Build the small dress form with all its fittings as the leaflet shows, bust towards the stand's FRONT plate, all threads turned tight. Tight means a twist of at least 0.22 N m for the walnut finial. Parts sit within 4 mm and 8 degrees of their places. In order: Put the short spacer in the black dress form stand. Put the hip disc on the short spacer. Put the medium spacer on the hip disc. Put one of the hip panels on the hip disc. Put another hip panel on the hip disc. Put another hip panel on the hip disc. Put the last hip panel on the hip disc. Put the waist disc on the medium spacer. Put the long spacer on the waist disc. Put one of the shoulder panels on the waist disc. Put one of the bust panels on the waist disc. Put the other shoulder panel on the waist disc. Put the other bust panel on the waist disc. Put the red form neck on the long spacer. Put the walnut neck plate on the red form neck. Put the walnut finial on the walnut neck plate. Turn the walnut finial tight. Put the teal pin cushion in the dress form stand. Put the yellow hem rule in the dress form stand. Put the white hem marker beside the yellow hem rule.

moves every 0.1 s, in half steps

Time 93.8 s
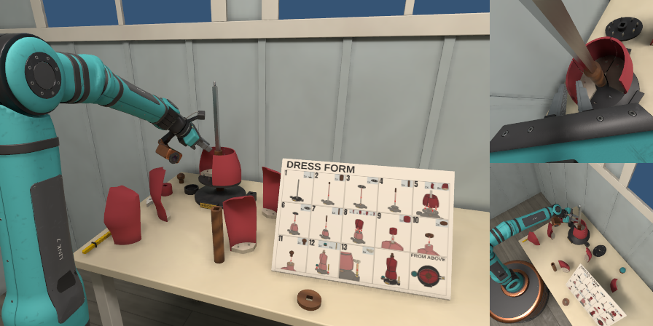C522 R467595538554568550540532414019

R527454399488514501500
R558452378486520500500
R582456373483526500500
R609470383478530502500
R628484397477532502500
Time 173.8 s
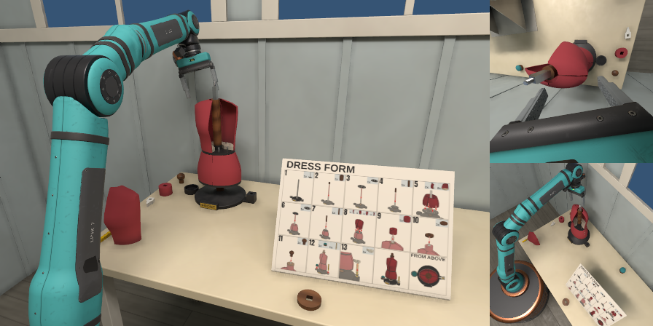C522 R463545540523596484403524507096

R396506483519482507500
R376524459522482511500
R374536433521486512500
R388546408517490515500
R404552388516494516500
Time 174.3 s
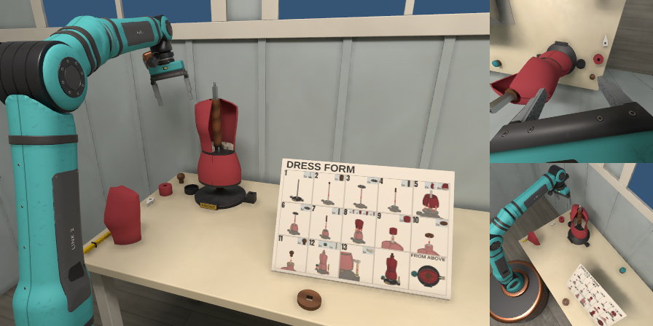C522 R440552529517599499401517499096

R422556375513498517500
R434558366512500518500
R445562364509500519500
R452564363508500519509
R458570364508502522500
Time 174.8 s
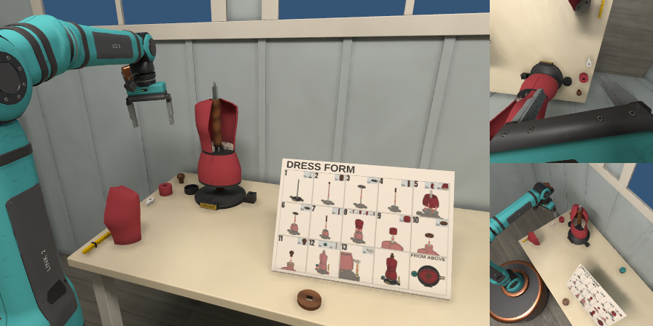C522 R427565502504600507400504499105

R459574366508504525500
R462578367508506526500
R464578370510506525500
R467576374510508524500
R468570382510508521500
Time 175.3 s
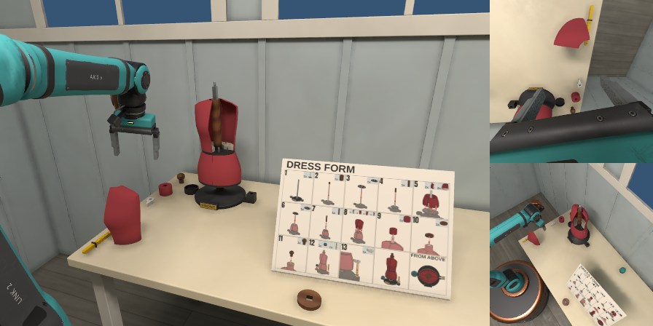C522 R420581475487598514401487503105

R472560396508508518500
R478550413507506515500
R484536435505504509500
R488526454502504508500
R492514473
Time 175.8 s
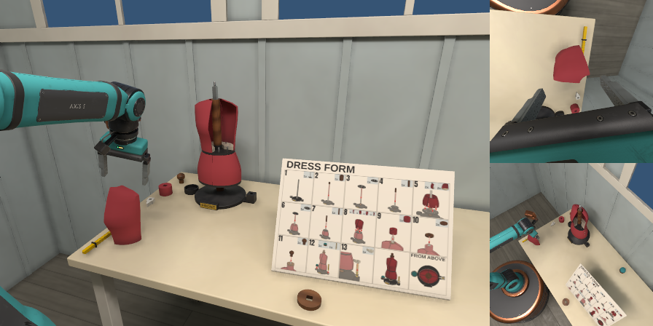C522 R416591460479596519403478506105

R496506485
hold
R501500496
hold
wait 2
R497516504
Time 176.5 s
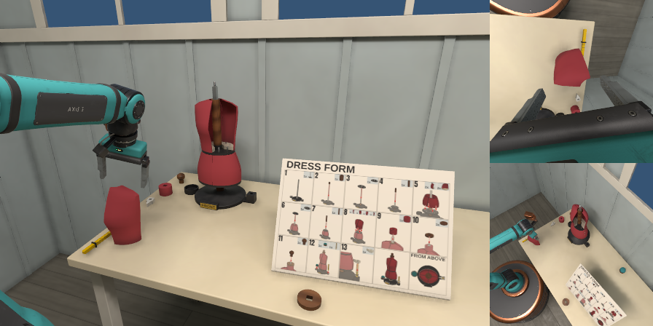C522 R415592458479596519403477507105

R494532509502498500500
R492548511
R490548510
R491540506
R493528505
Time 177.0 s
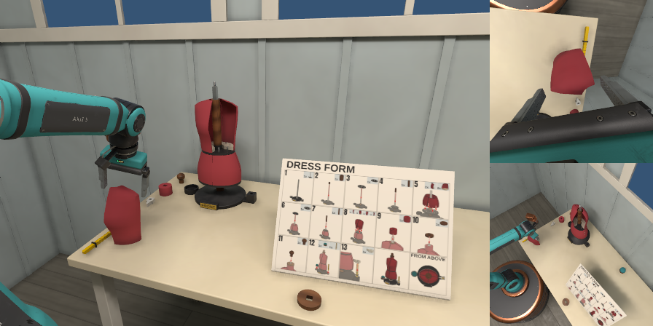C522 R414601461478596519403477506105

R498514502
R498508500
hold
hold
hold
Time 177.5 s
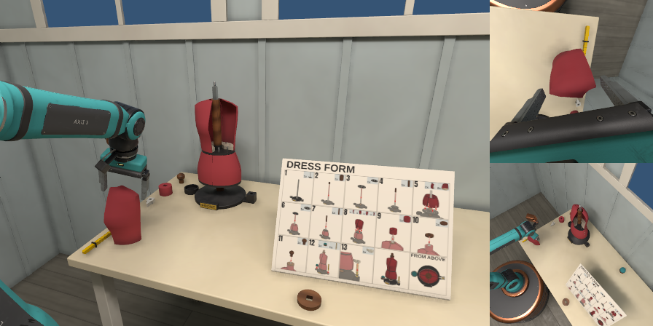C522 R413602461478596519403477506105

R500498498500500500471
hold
hold
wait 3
R502482500
R507468504
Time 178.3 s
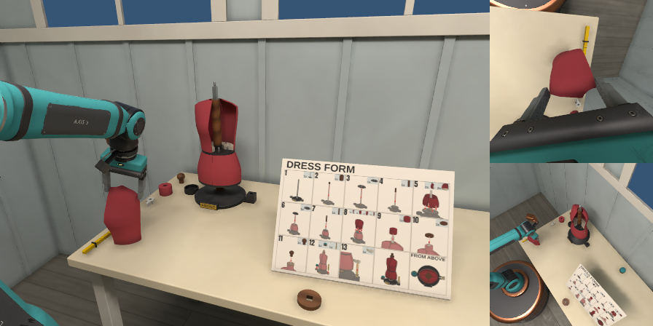C522 R413602461478596519403477506086

R527452516
R551446532
R577438552498500498500
R597430567
R609424576
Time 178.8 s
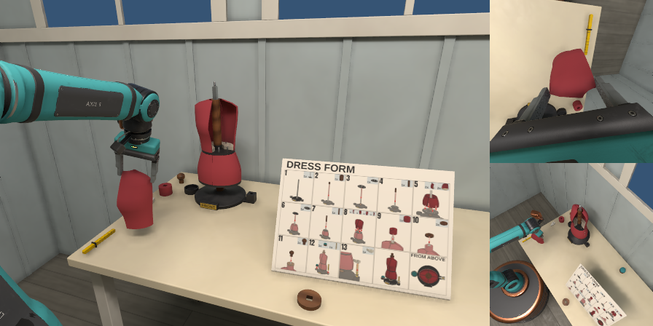C522 R424591468479596518403477506086

R614420578498500498500
R614420579
R614418579497500495500
R613418579497498495500
R614418577496498497500
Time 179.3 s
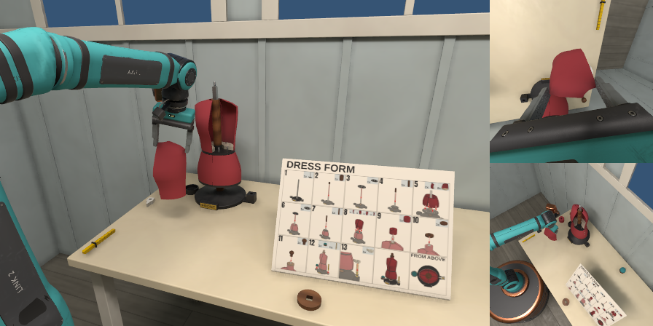C522 R448574485480597516402479506086

R611416577
R609416580498500500500
R605416586
R602420591502502500500
R592424595504502500500
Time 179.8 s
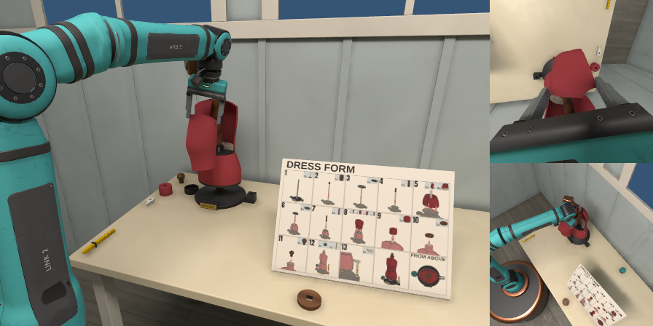C522 R471557503480597515402479506086

R581428593506504503500
R565438586506504503500
R550450572506504503500
R532474548
R516492525504500501500
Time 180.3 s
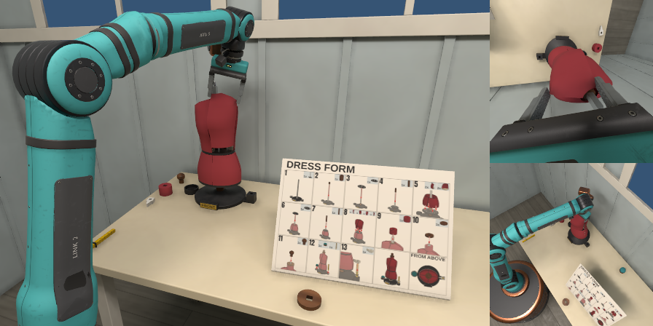C522 R485546520479596518403477508086

R504504509
R500506502
hold
hold
hold
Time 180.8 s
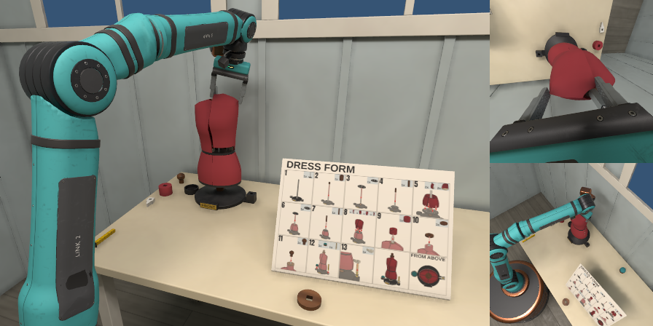C522 R486547522479596519403477507086

hold
hold
hold
R497496495
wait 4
R498496500
R495498503
R495500507
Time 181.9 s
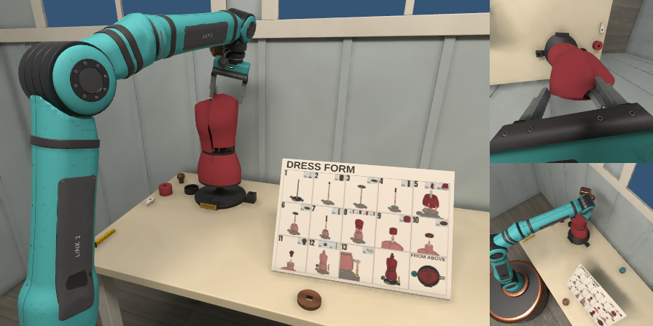C522 R485547522479596519403477507086

R492502509500502500500
R495502507
R495502507
R495504505
R495506503
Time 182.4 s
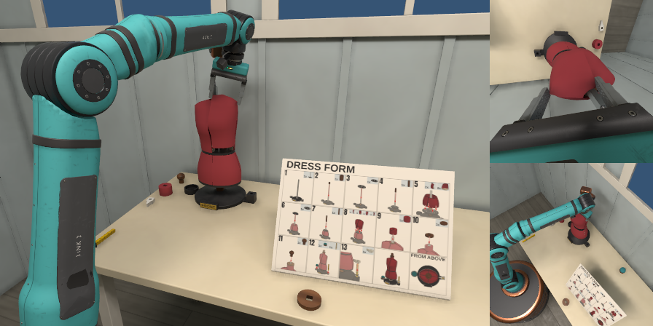C522 R485548524479596519403477508086

R496508499
R498510498
hold
R498504498
hold
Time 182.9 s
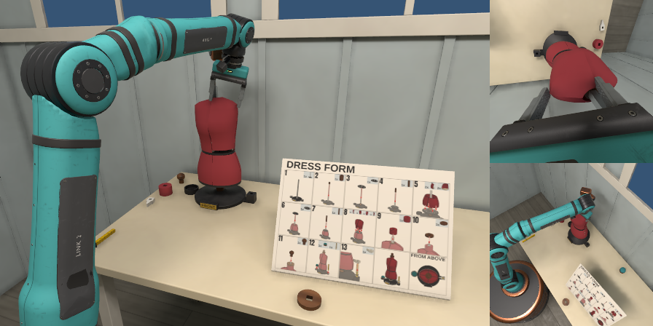C522 R484551524479596519403477508086

hold
hold
R498496498500500500510
hold
hold
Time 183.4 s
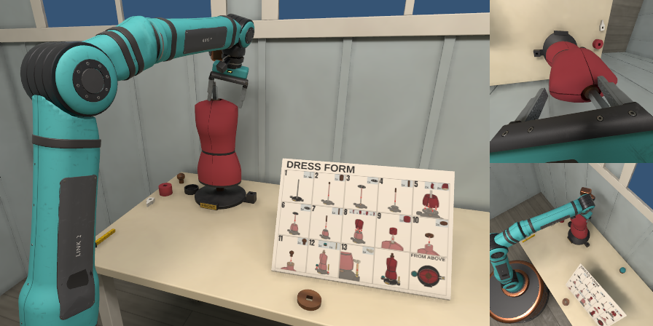C522 R484551524479596519403477508096

hold
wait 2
R503474493
R505456487
R496456479496502497500
R477476471493502493500
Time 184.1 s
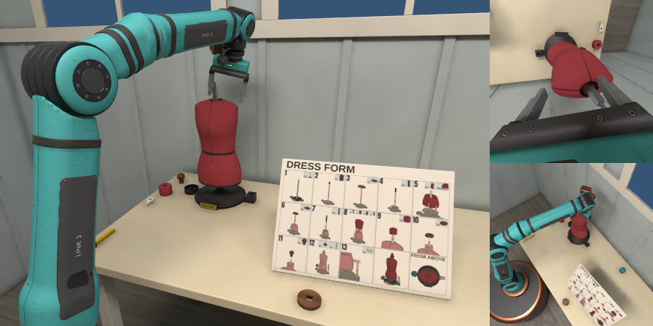C522 R485545522479596519403477509096

R443510457488504488500
R415534444484504484500
R391556437482506482500
R381570441482504481500
R378584458484502484500
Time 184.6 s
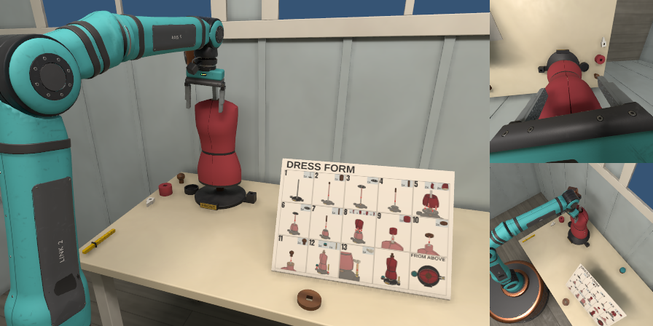C522 R466555511491599508401490514096

R378596475487500487500
R386606496490498492500
R394614514495498495500
R406620532496496496500
R416624546498496496480
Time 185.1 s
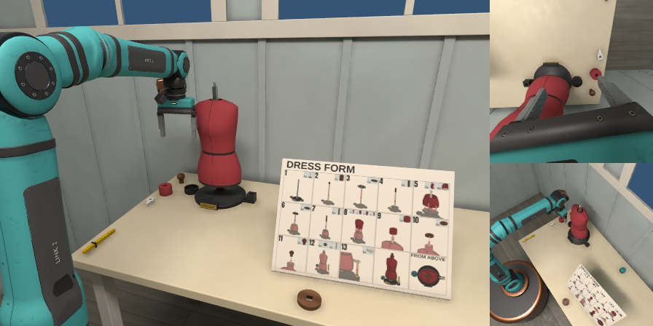C522 R444579513498600502401497513095

R426626558498496496500
R434628566498496498500
R439628569498496498500
R441626572500496500500
R444622569500496500500
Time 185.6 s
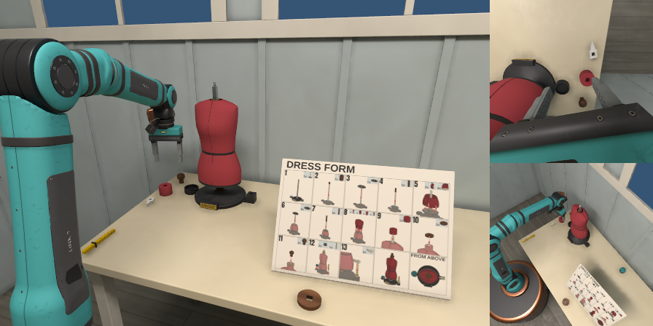C522 R430606527500600500400500510076

R449616567502496500500
R457602558
R464586549502498500500
R474564535
R480544522
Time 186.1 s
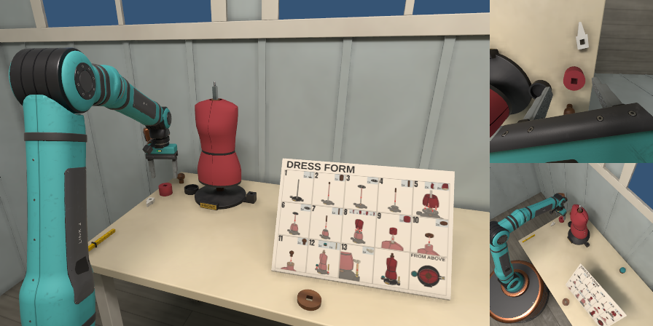C522 R422626538500600500400500508076

R489526511
R494512505
R498504502
R500500500
hold
hold
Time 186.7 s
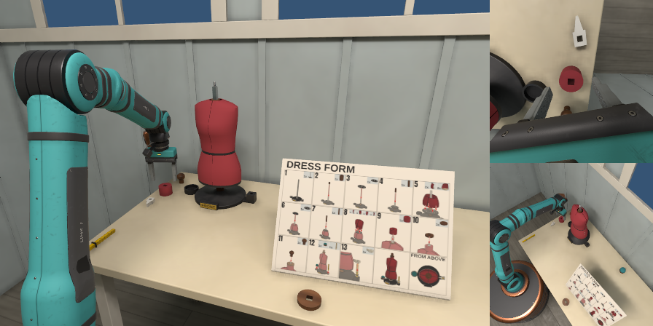C522 R421628539500600500400500508076

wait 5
R500516500
R500534500500502500500
R500550500
R500550500
R498542498
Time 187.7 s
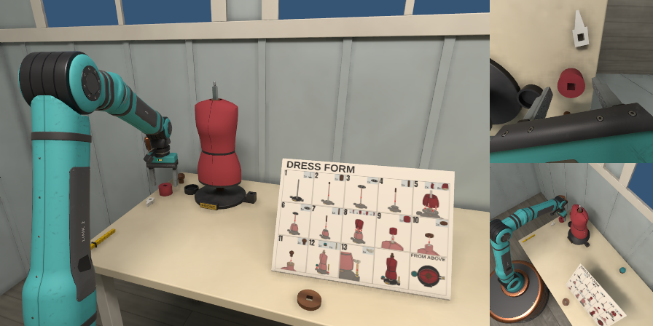C522 R421635540500600500400500509076

R498532498
hold
R500504498
R500498498
R500498498500502500465
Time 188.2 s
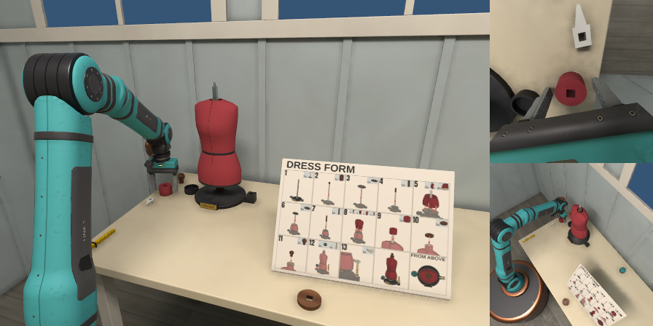C522 R421640540500600500400500509076

hold
hold
hold
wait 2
R500476500
R502450500
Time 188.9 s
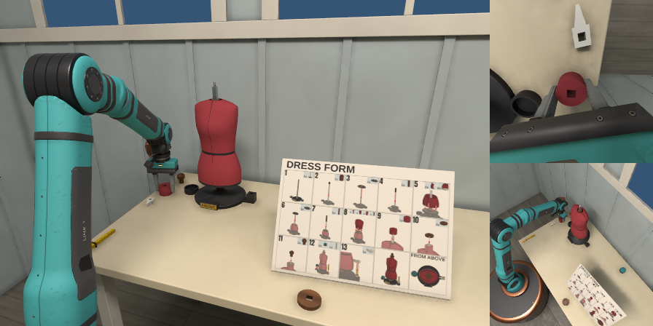C522 R421640540500600500400500510051

R508410503
R516382502
R523360506
R527348507
R527344509
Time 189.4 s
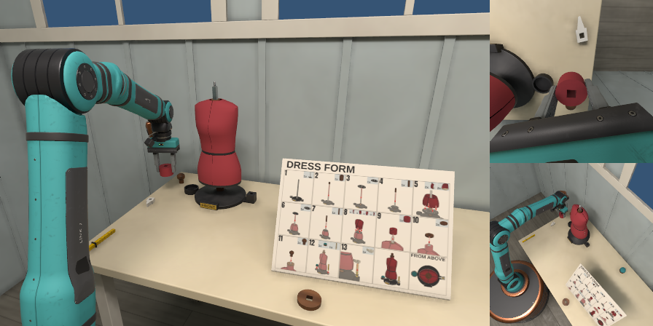C522 R425616541500600500400500510051

R529342509
R531342505
R535342504
R536344502
R540346500
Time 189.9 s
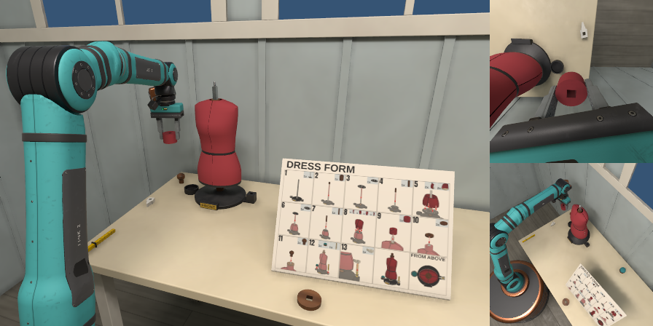C522 R431584542500600500400500510051

R544346498
R552348495
R563354492
R573360489
R587368484
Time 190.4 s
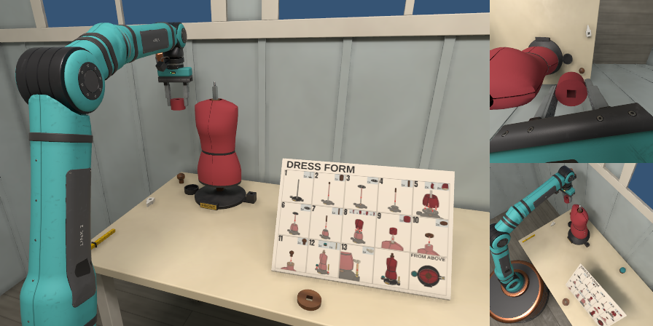C522 R443553542500600500400499510051

R595374482
R600388478
R601402479
R593418480
R578436480
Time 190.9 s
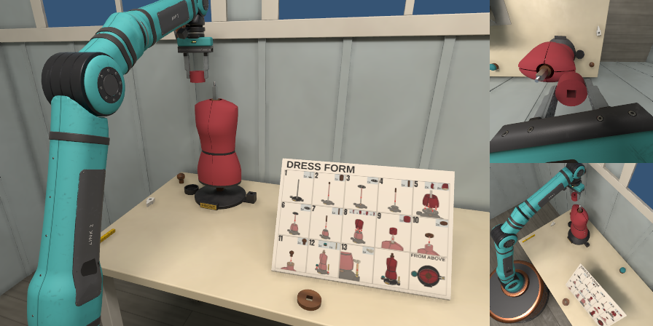C522 R463530538499600500400499510051

R553464487
R529488491
R510504495
R502508498
hold
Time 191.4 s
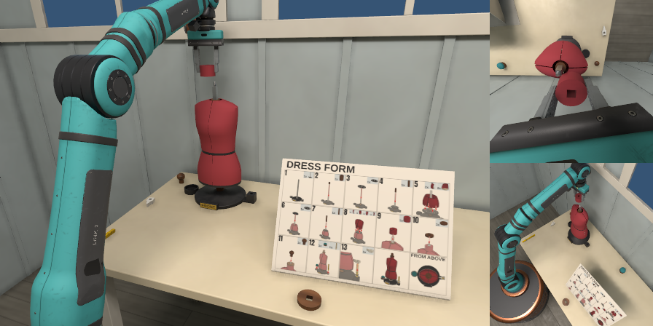C522 R470526536500600500400500510051

hold
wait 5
R496498496
hold
hold
R498496496
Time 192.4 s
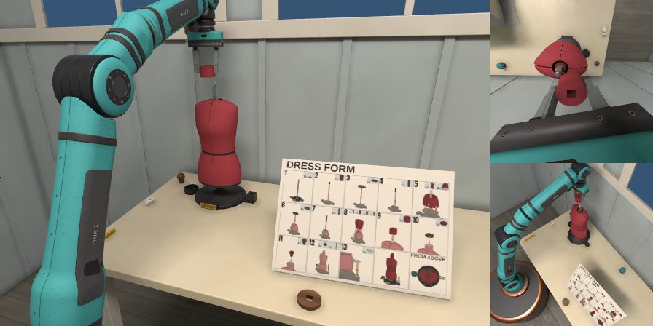C522 R470527536500600500400500510051

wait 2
R507500489
R518502480500498500500
R529506470
R534510468500496500500
R525516475
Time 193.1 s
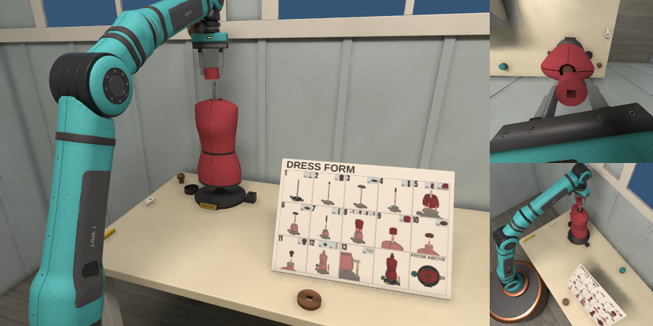C522 R475528532499600500400500508051

R514522484
R503524492
R500520496
R500512496
hold
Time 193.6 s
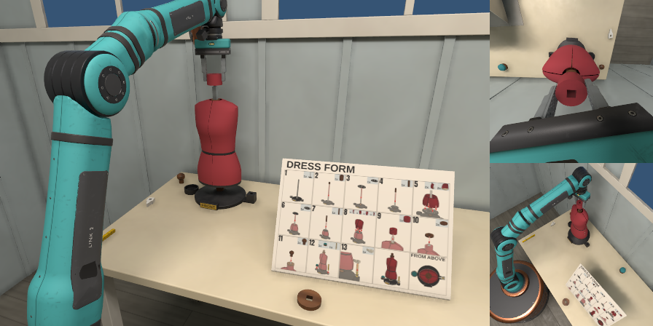C522 R476533531500600499400500508051

hold
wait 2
R498500498
R498504498
R498506498
R498508498
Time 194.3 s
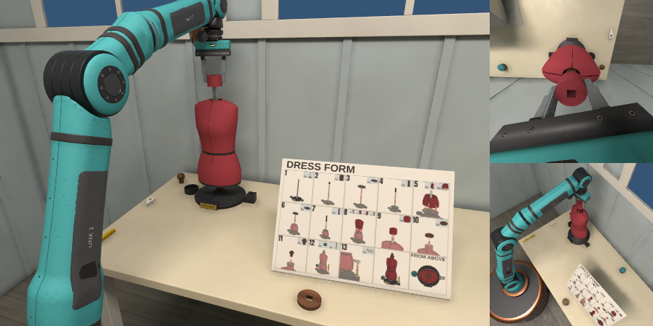C522 R476534531500600499400500508051

R498506496
R498508496
hold
hold
R498498498
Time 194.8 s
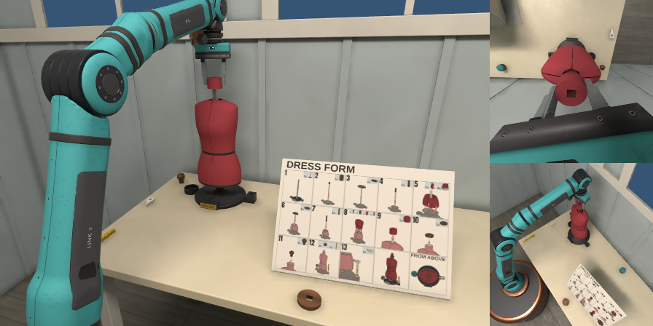C522 R476536531500600500400500508051

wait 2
R498510498
R498524498
R498536498
R498540496
R498536496
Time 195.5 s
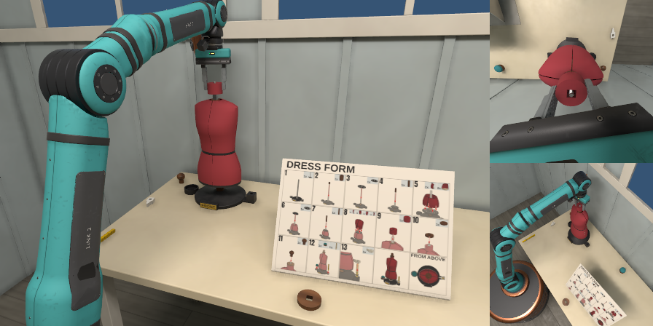C522 R476541531500600499400500508051

R498526496
R500514498
hold
hold
hold
